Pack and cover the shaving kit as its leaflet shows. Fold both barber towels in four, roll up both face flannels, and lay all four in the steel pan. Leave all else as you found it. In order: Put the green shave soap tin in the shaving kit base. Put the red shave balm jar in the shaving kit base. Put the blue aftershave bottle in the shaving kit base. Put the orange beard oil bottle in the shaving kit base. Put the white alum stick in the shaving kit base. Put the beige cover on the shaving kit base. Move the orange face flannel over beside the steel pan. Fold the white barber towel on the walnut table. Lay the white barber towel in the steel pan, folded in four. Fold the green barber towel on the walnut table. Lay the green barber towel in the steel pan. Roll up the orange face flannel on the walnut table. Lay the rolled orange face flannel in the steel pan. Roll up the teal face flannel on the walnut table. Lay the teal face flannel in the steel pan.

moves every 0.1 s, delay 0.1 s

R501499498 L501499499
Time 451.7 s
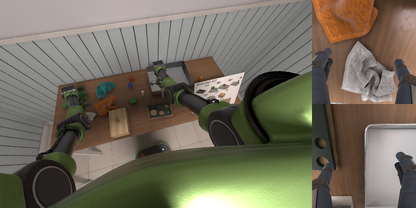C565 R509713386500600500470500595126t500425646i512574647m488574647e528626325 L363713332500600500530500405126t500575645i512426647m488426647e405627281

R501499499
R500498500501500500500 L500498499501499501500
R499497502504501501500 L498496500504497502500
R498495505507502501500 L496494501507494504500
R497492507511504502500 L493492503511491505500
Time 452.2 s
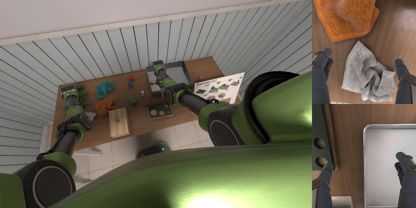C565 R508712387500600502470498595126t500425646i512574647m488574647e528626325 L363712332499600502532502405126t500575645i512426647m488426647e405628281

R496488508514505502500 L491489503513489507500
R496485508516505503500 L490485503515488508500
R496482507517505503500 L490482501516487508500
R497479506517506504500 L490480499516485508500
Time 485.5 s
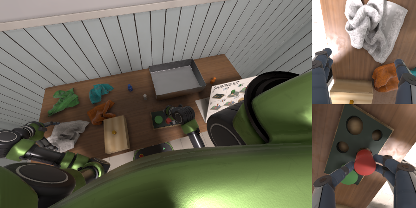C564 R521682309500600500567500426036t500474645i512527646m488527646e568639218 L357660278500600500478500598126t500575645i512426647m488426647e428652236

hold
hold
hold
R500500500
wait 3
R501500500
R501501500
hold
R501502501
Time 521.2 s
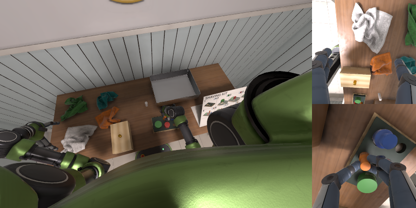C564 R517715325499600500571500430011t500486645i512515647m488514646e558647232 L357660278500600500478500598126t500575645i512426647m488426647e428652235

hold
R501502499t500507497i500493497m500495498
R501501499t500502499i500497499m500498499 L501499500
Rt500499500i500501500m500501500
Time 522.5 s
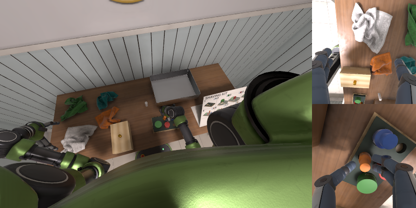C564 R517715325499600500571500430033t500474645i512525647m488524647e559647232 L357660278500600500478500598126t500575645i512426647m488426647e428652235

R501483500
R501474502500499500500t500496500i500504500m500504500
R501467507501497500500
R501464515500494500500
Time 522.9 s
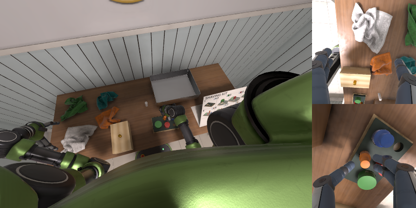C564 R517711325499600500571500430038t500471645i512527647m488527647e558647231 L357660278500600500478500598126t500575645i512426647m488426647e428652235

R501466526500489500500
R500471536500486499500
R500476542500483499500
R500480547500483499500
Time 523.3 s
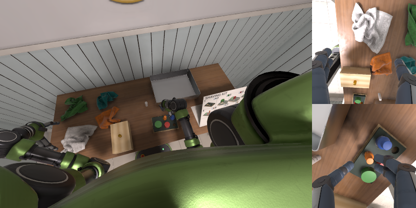C564 R517701332499600500578501437042t500470645i512529647m488529647e555649238 L357660278500600500478500598126t500575645i512426647m488426647e428652236

R499485549500485500500
R498490551500488500500
R496495552
R495499551
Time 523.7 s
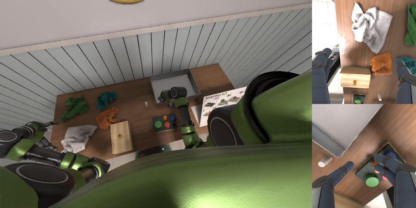C564 R517696346500600500587500451042t500470645i512529647m488529647e549653254 L357660278500600500478500598126t500575645i512426647m488426647e428652235

R494502547
R495503540
R496502529
R498501518
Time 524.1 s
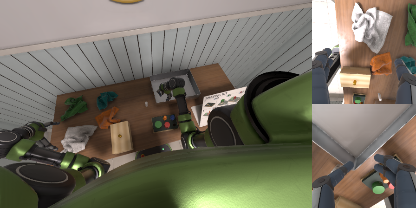C564 R515696362500600500588500453042t500470645i512529647m488529647e546653269 L357660278500600500478500598126t500575645i512426647m488426647e428652235

R499500509
hold
hold
hold
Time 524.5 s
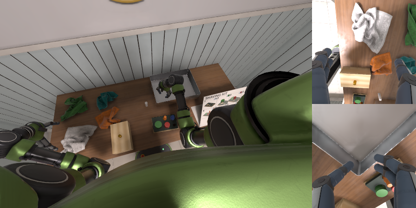C564 R514697366500600500588500453042t500470645i512529647m488529647e546653274 L357660278500600500478500598126t500575645i512426647m488426647e428652235

hold
B500504500
B500515500
B500529500
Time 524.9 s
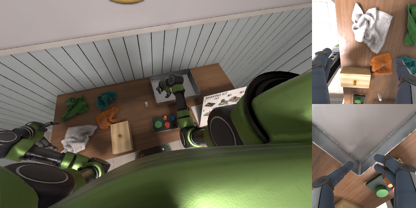C564 R514697366500600500588500453042t500470645i512529647m488529647e545653274 L356660278500600500478500598126t500575645i512426647m488426647e427652235

B500541500
B500549500
B500553500
B500552500
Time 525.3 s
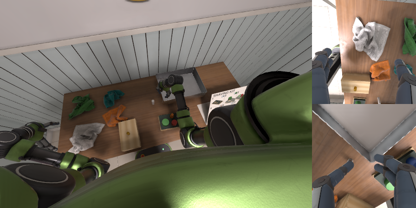C564 R514697366500600500588500453042t500470645i512529647m488529647e546653274 L356660278500600500478500597126t500575645i512426647m488426647e428652235

B500546500
B500535500
B500522500
hold
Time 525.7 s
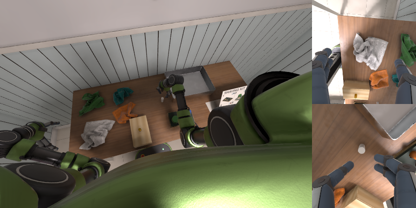C564 R516696367501600500588500453042t500470645i512529647m488529647e548653275 L358661279500600500478500598126t500575645i512426647m488426647e431652236

hold
hold
hold
hold
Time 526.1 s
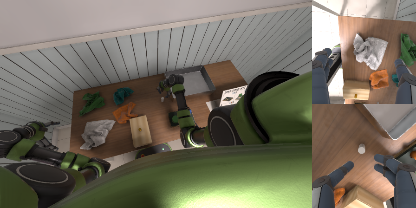C564 R514697367500600500588500453042t500470645i512529647m488529647e544653274 L357660278500600500478500598126t500575645i512426647m488426647e427652235

hold
hold
hold
hold
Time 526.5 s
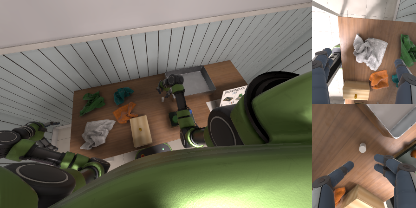C564 R515697367500600500588500453042t500470645i512529647m488529647e546653274 L357660278500600500478500598126t500575645i512426647m488426647e428652235

hold
R502503500
R501507501
R501513502
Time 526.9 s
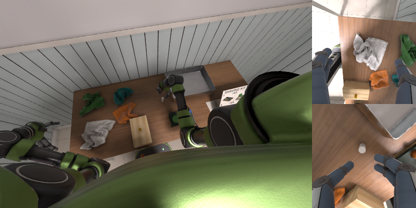C564 R514698367500600500588500453042t500470645i512529647m488529647e545653274 L357660278500600500478500598126t500575645i512426647m488426647e427652235

R501519504
R502523505
R502524505
R502521504
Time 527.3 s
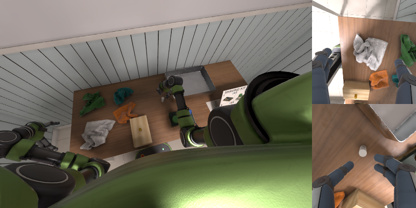C564 R515704368500600500588500453042t500470645i512529647m488529647e545652275 L357660278500600500478500598126t500575645i512426647m488426647e428652235

R502516503
R501509501
hold
hold
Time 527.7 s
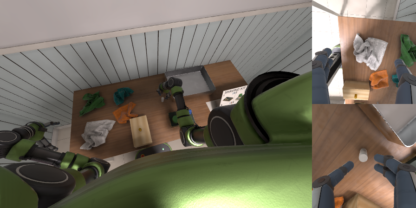C564 R515708369500600500588500453042t500470645i512529647m488529647e545652276 L357660278500600500478500598126t500575645i512426647m488426647e428652235

R501500499500499501500
hold
R501500500
R501500500500500500500
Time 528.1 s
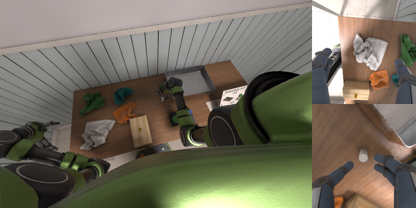C564 R515708369500600500589500454042t500470645i512529647m488529647e545652276 L357660278500600500478500598126t500575645i512426647m488426647e428652235

hold
R500502499
R499506499
R499513499
R499519499
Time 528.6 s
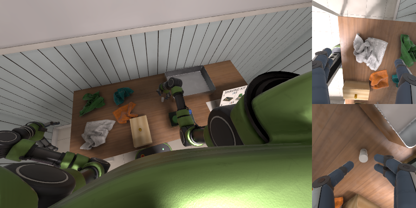C564 R515709369500600500589500454042t500470645i512529647m488529647e545652276 L357660278500600500478500598126t500575645i512426647m488426647e428652235

R499521499t500504499i500497499m500497499
R499520499t500503500i500497500m500497500
R500517499i500498500m500498500
R500513499t500505499i500496499m500496499
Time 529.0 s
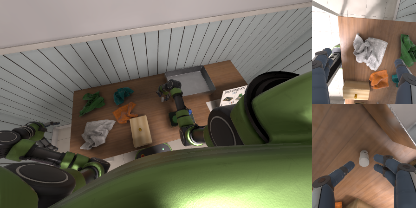C564 R514716369500600500589500454037t500472645i512527646m488526646e545652276 L357660278500600500478500598126t500575645i512426647m488426647e428652235

R500509499t500501500i500499500m500499500
R500506499t500505499i500496499m500496499
Rt500498501i500500501m500501501
hold
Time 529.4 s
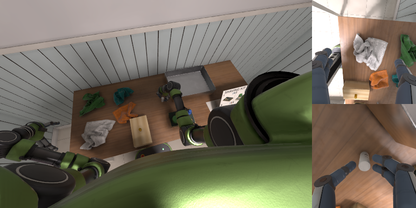C564 R514719369500600500589500454033t500475645i512525646m488525646e545652277 L357660278500600500478500598126t500575645i512426647m488426647e428652235

R501500499
Rt500499500
R501500499
hold
Rt500504500i500495500m500496500
Rt500505500m500495500
Ri500495500m500495500
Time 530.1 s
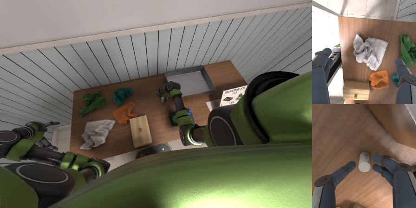C564 R514719369500600500589500454029t500476645i512522647m488523647e545652277 L357660278500600500478500598126t500575645i512426647m488426647e428652235

Rt500505500i500495500m500495500
Rt500505500i500495500m500495500
Rt500505500i500495500m500495500
Rt500505500i500494500m500495500
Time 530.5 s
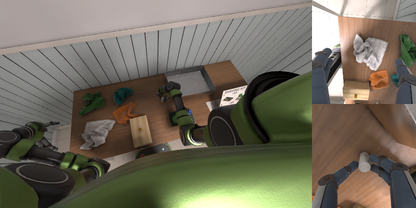C564 R514719369500600500589500454020t500481645i512518647m488518647e545652277 L357660278500600500478500598126t500575645i512426647m488426647e428652235

Rt500499500i500494500m500494500
Rt500502499i500498499m500498499
Rt500507497i500496498m500496498
Rt500513495i500495497m500494497
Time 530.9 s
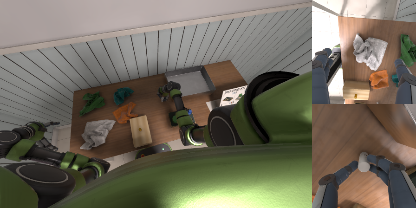C564 R514719369500600500589500454017t500481645i512515647m488516647e545652277 L357660278500600500478500598126t500575645i512426647m488426647e428652235

Ri500493497m500493497
Ri500492497m500492497
Rt500509497
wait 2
R501497499
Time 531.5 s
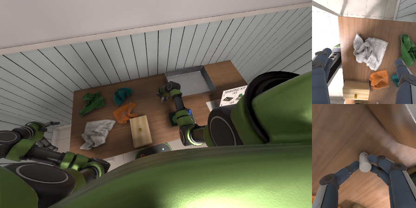C564 R514719369500600500589500454015t500484645i512515647m488516647e545652277 L357660278500600500478500598126t500575645i512426647m488426647e428652235

R502493498
R504483497
R505472496
R507461494
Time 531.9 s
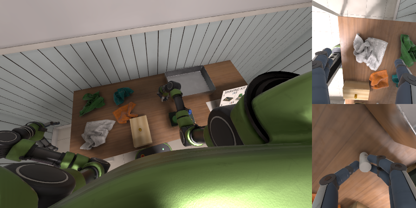C564 R515715368500600500589500454015t500484645i512515647m488516647e545652275 L357660278500600500478500598126t500575645i512426647m488426647e428652235

R510454492
R515454488
R521458484500501500500
R528469477
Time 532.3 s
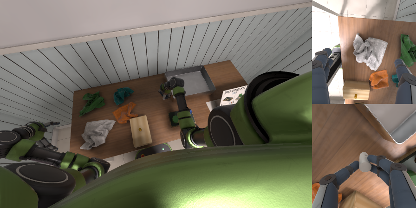C564 R518701366500600501589501454015t500484645i512515647m488516647e546653272 L357660278500600500478500598126t500575645i512426647m488426647e428652235

R535479471500502500500
R541488467
R544492465499502500500
R546495463499503500500
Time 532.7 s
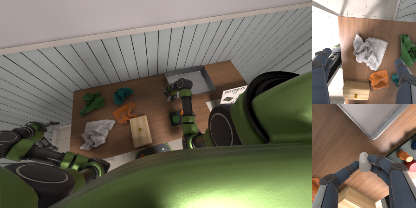C564 R528696358499600501588501452015t500484645i512515647m488516647e547653265 L357660278500600500478500598126t500575645i512426647m488426647e428652235

R546496463
R546497463500503499500
R546496463
R546496463500502499500
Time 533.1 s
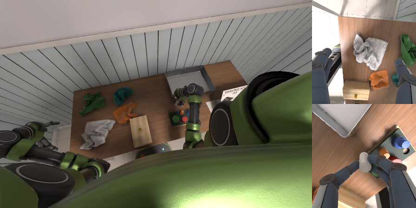C564 R542695347499600501586501450015t500484645i512515647m488516647e546653254 L357660278500600500478500598126t500575645i512426647m488426647e428652235

R547496463499502499500
R546498463499503500500
R546501464
R544507466
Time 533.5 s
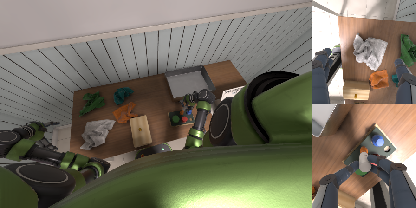C564 R557694335499600500585501447015t500484645i512515647m488516647e542652247 L357660278500600500478500598126t500575645i512426647m488426647e428652235

R542515468500501499500
R537525473
R530533478
R521537485
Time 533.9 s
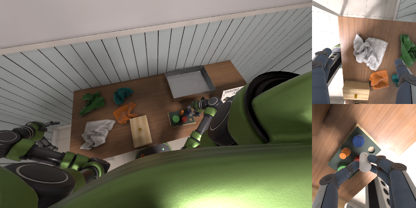C564 R569699326499600501584501446015t500484645i512515647m488516647e536651246 L357660278500600500478500598126t500575645i512426647m488426647e428652235

R513536490
R507529495
R504519497
R502510498
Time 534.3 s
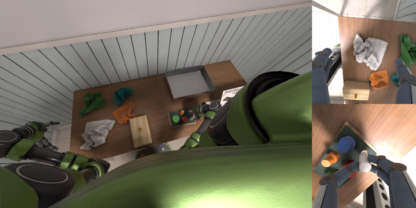C564 R573710323499600500585501447015t500484645i512515647m488516647e534651247 L357660278500600500478500598126t500575645i512426647m488426647e428652235

hold
R501502499
hold
hold
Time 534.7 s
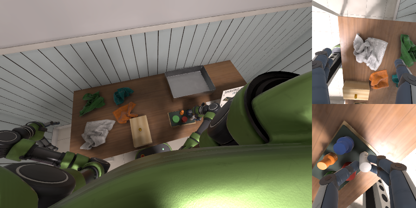C564 R574712323500600500584500446015t500484645i512515647m488516647e534651247 L357660278500600500478500598126t500575645i512426647m488426647e428652235

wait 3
R501500499
R501501499
R501502498
R500503498
R500505498
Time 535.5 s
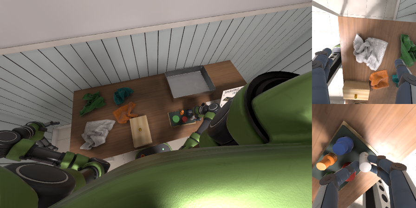C564 R574712323500600500584500446015t500484645i512515647m488516647e534651247 L357660278500600500478500598126t500575645i512426647m488426647e428652235

R500506499
R500507499
R501508499
R501508499
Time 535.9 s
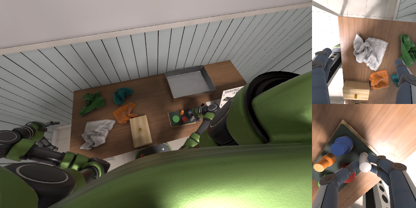C564 R573714322500600500584500446015t500484645i512515647m488516647e534651247 L357660278500600500478500598126t500575645i512426647m488426647e428652235

R501508499
R501506500t500508498i500491497m500491497
R501505499
hold
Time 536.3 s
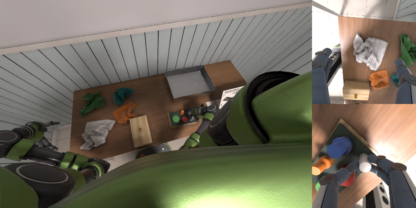C564 R574716322500600500584500446015t500483645i512515646m488515646e534651247 L357660278500600500478500598126t500575645i512426647m488426647e428652235

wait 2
R501501499t500507498i500494498m500494498
R501500499t500503499i500498499m500498499
Rt500499500i500501500m500501500
Rt500498500i500502500m500502500
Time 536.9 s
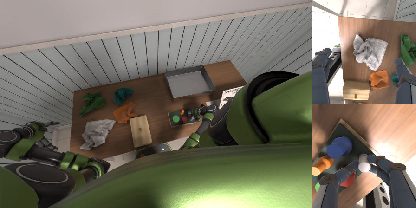C564 R574716322500600500584500446016t500482645i512515646m488516646e534651247 L357660278500600500478500598126t500575645i512426647m488426647e428652235

Rt500497500i500503500m500503500
Rt500496500i500505500m500505500
Rt500492500i500509500m500508500
Rt500494500
Rt500497500
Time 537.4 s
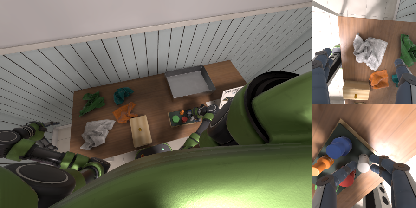C564 R574717322500600500584500446031t500474646i512523647m488523646e534651247 L357660278500600500478500598126t500575645i512426647m488426647e428652235

R500499500
R500496500
R501491500m500501500
R501481500
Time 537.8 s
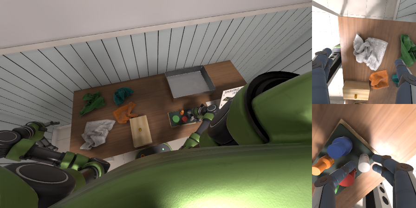C564 R573716322500600500584500446034t500474645i512525647m488525646e534651247 L357660278500600500478500598126t500575645i512426647m488426647e428652235

R500471501t500499500i500501500m500501500
R497463505500499500500
R492460512500498500500
R486462523500496500500
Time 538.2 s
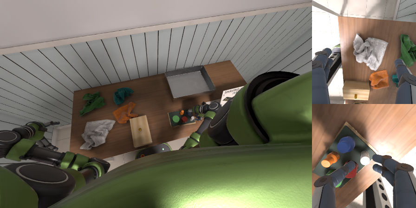C564 R573707323500600500585500447035t500473646i512526647m488526646e534651247 L357660278500600500478500598126t500575645i512426647m488426647e428652235

R480468532500494500500
R475473539500493501500
R471477542500492501500
R466481539500490501500
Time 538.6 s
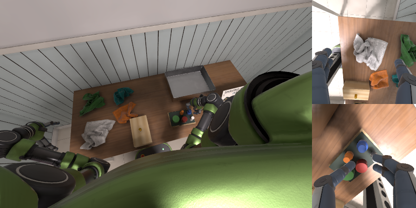C564 R566696335500600500588500453036t500473646i512526647m488526646e541652252 L357660278500600500478500598126t500575645i512426647m488426647e428652235

R461484530500488501500
R455488516500486501500
R450490504501485501500
R446493493501483501500
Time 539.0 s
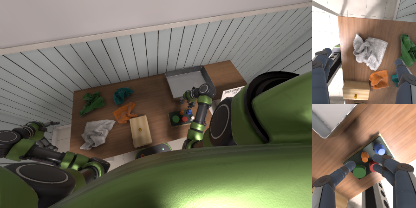C564 R554692342500600500593500464036t500473646i512526647m488526646e545653255 L357660278500600500478500598126t500575645i512426647m488426647e427652235

R443495487501482501500
R442496484500481500500
R441497484500481500500
R441497483500481501500
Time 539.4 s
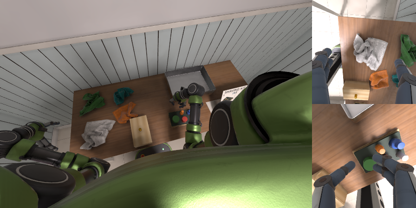C564 R537691340501600500598499483036t500473646i512526647m488526646e546653253 L357660278500600500478500598126t500575645i512426647m488426647e428652235

R442497483500481501500
R443497482500481501500
R445497480500481501500m500501500
R449498478500480501500
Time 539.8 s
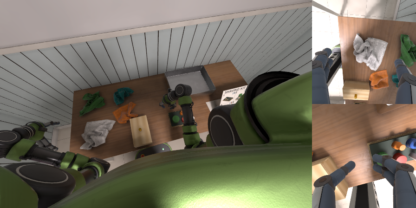C564 R518690335501600500600499503036t500473646i512526647m488526646e549653252 L357660278500600500478500598126t500575645i512426647m488426647e428652235

R455499475500480501500t500499500i500501500
R460501473500479501500
R464502471499478501500m500501500
R466502470499478501500t500499500i500501500
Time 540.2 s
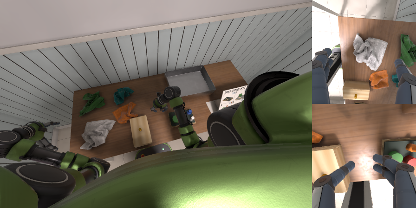C564 R504690327501600501597499525037t500472646i512527647m488526647e551653253 L357660278500600500478500598126t500575645i512426647m488426647e428652235

R467502469499478501500i500501500m500501500
R468502469500478501500
R468502469500478501500t500499500i500501500m500501500
R468502469500477501500
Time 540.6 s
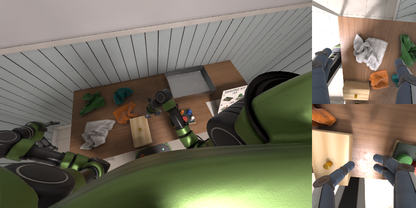C564 R493691318501600501588499547039t500472646i512527647m488527647e553653254 L357660278500600500478500598126t500575645i512426647m488426647e428652235

R468502469499477501500t500499500i500501500m500501500
R468502470499478501500m500501500
R468504470499478501500
R469509470500479500500
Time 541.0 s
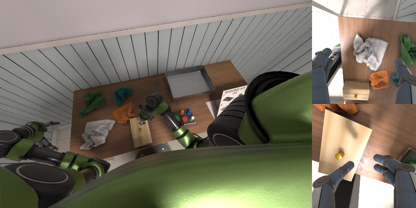C564 R481692308500600500572500569040t500471646i512528647m488528647e552653258 L357660278500600500478500598126t500575645i512426647m488426647e428652235

R470514471500481500500
R473520475500484500500
R477522479499487501500
R484519485
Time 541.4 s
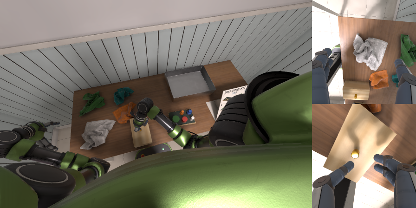C564 R473696300501600501559499581041t500471646i512528647m488528647e550653261 L357660278500600500478500598126t500575645i512426647m488426647e428652235

R490513490499495501500
R496507495
hold
hold
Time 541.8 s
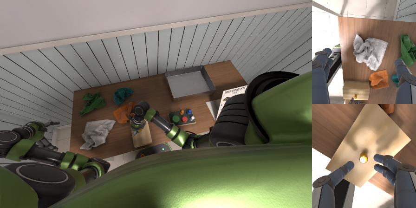C564 R469701297500600500554500584041t500471646i512528647m488528647e549653262 L357660278500600500478500598126t500575645i512426647m488426647e428652235

hold
R501500499
R501502499
R501505499
R501509499
R502513499t500501500
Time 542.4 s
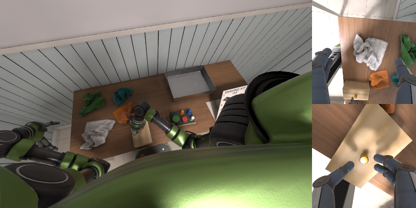C564 R469701297500600500554500584041t500471646i512528647m488528647e549653262 L357660278500600500478500598126t500575645i512426647m488426647e428652235

R502515499t500504499i500497499m500497499
R502515499t500504500i500497500m500497500
R501512499t500502500i500498500m500498500
R501510499t500505499i500496500m500496500
